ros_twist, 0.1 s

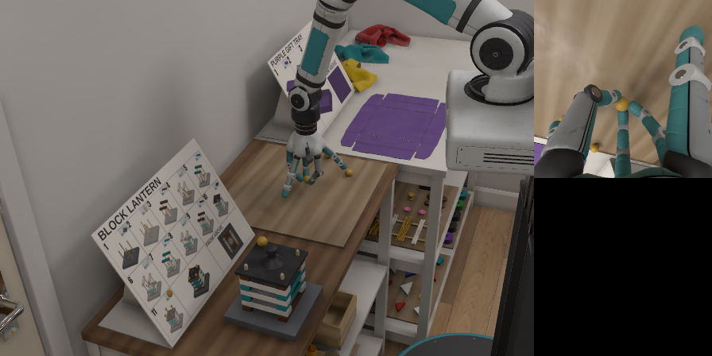R 516 -183 52, 0 0 -100, 76 -64 0, 18, tips 0 -18 146, 106 -34 136, 10 13 146, -10 14 146, -106 -34 135. Base. Camera 230 1394 1074, 21 -82 -54, -98 -22 -5

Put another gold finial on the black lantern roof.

twist: {linear: {x: -0.011, y: 0.057, z: 0.222}, angular: {x: 0.00, y: 0.00, z: 0.00}}
gripper: {position: 0.003}
thumb: {thumb_x: 0.000, thumb_y: 0.000, thumb_z: 0.000}
index: {index_x: -0.012, index_y: -0.001, index_z: 0.004}
middle: {middle_x: 0.000, middle_y: 0.000, middle_z: 0.000}
ring: {ring_x: 0.000, ring_y: 0.000, ring_z: 0.000}
little: {little_x: 0.017, little_y: 0.005, little_z: 0.008}
cmd_vel: {linear: {x: 0.000, y: 0.000}, angular: {z: 0.00}}
